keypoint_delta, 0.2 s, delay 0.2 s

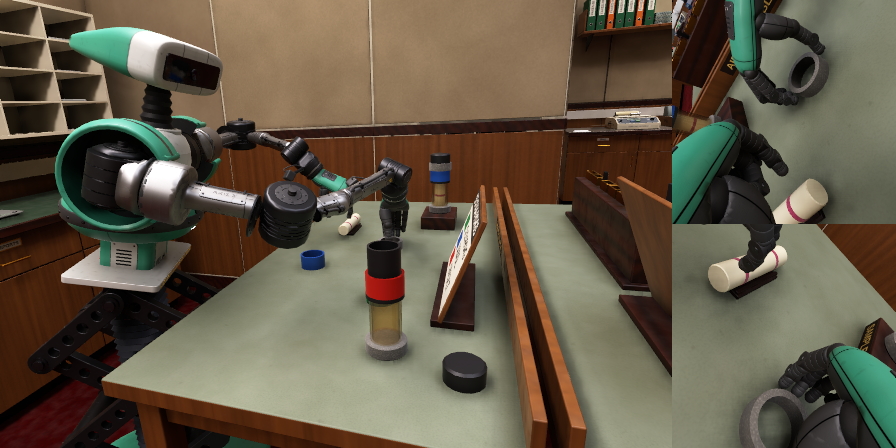R 123 346 1048, 0 100 -1, 9 1 100, 67, tips 15 6 125, 21 88 126, 4 88 125, -12 89 122, -28 91 109. L -8 298 1158, 9 95 29, -95 -1 32, 30, tips 15 -16 124, 15 -77 126, 6 -44 74, -10 -40 66, -21 -39 60. Base. Camera 1171, -2 27 96, 100 6 0

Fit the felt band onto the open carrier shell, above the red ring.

R499505500502500509499500490t500507500i500496500m501497500r500492500l500494500 L500500500495500501504500498t501501500i500500500m500500500r500500500l500499500 B500500500
